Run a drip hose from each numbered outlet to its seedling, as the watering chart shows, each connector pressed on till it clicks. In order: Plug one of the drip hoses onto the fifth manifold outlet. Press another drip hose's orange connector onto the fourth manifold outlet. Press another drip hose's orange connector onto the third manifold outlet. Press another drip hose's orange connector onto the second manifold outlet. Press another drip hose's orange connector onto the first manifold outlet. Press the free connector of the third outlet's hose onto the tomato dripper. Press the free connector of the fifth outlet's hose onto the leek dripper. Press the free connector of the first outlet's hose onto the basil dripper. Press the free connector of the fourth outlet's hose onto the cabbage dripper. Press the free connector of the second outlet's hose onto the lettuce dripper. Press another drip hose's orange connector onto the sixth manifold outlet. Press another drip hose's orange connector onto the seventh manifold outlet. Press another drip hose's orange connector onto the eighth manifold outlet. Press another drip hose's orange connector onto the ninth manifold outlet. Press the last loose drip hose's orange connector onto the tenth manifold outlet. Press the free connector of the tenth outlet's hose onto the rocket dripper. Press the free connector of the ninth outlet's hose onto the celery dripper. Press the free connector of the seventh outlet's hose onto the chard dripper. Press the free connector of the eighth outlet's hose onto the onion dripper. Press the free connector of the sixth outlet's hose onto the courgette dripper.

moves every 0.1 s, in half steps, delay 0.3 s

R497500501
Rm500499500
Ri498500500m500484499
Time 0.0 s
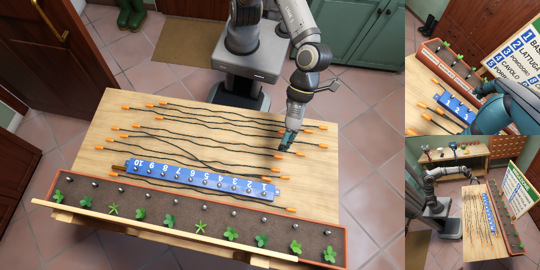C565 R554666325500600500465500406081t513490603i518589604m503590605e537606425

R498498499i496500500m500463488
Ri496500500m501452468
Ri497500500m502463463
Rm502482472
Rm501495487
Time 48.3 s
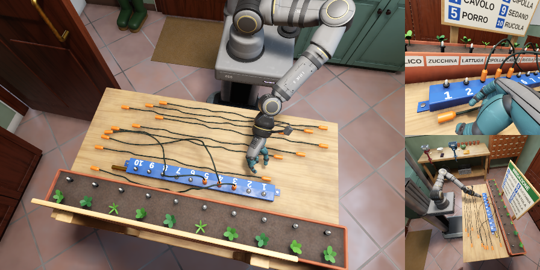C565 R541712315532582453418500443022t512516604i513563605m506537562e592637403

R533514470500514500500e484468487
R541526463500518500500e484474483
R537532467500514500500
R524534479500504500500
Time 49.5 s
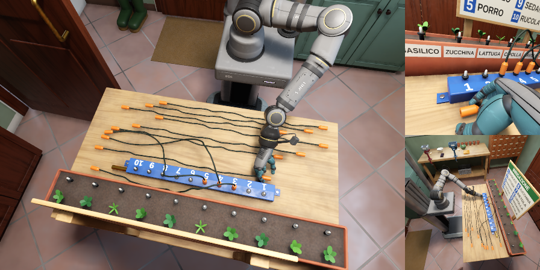C565 R548720309535582454421500439022t512516604i513563605m506537562e591640399

R490500511500454500500
R490500511500454500500e478530464
R491500509500456500500
R493500510501456498500
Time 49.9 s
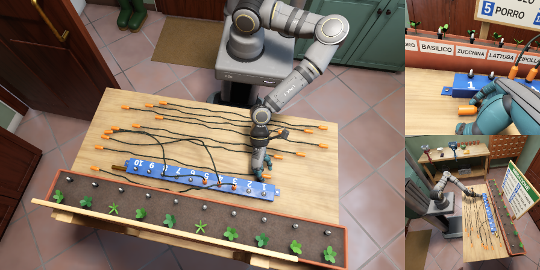C565 R547720311547582467442500418022t512516604i513563605m506537562e589646395

R493502510499458497500
R495500506499470497500
hold
R497500501
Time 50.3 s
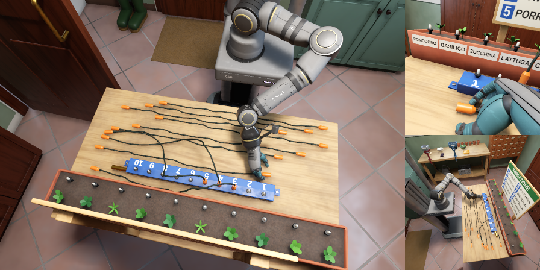C565 R546720313553582481466500406022t512516604i513563605m506537562e585651388

hold
hold
hold
hold
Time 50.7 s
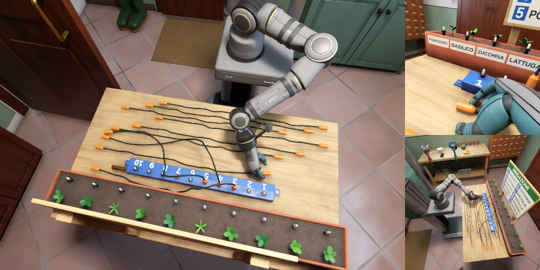C565 R545721314556582488479500402021t513516604i513563605m506537562e582652385

hold
Rt500500501i500499500
Rt500504500i500495500
R497498501t500505500
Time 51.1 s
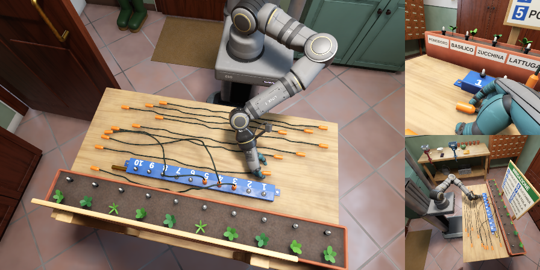C565 R545721314556582488479500402021t513516604i513563605m506537562e582652385

Rt500505500i500495500
Rt500504500i500495500
Rt500504500i500495500
Rt499504500i500494500
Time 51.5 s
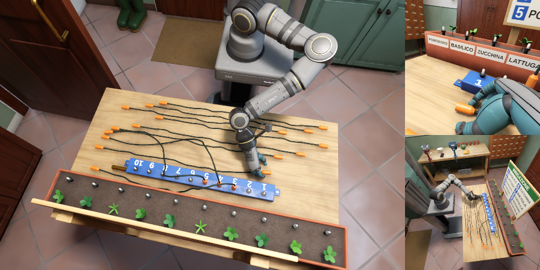C565 R545720314556582488479500402019t513517605i513561605m506537562e582652385

Rt499504500i500494500
Rt500504500i501494500
Rt500504500i501494500
Rt500505500i501494500
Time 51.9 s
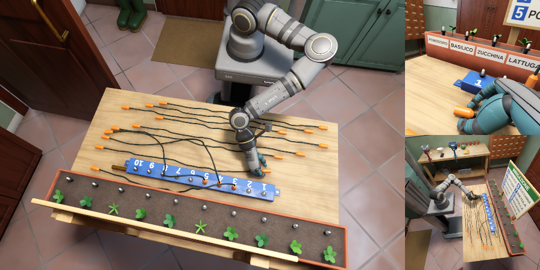C565 R545720315556582488478500402010t513523605i513554606m506537562e582652385

R498484499500500504500t501504499i501495498e507500508
R500456500500498509500t501512496i502487495m500500498
R501432498500496518500t502520492i503480490m500500497
R500420496501496530500t502522491i503480490e531474541
